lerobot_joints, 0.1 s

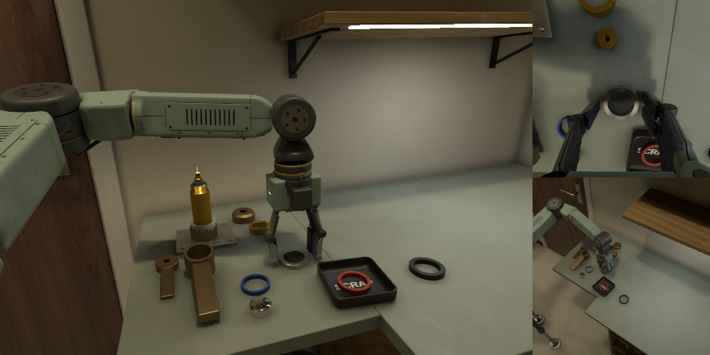R joints -17 104 90 107 77 86 -103, 614 -287 23, 0 0 -100, 25 -97 0, 67. Torso joints 581. Camera 86 -233 339, 95 -1 -31, -3 -100 -4
{"j1.pos": -17.5, "j2.pos": 103.8, "j3.pos": 90.0, "j4.pos": 106.5, "j5.pos": 76.8, "j6.pos": 86.2, "j7.pos": -103.0, "grip.pos": 56, "t1.pos": 580.5}

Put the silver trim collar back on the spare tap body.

{"j1.pos": -17.5, "j2.pos": 103.6, "j3.pos": 90.4, "j4.pos": 106.7, "j5.pos": 77.2, "j6.pos": 85.9, "j7.pos": -103.1, "grip.pos": 52, "t1.pos": 580.6}
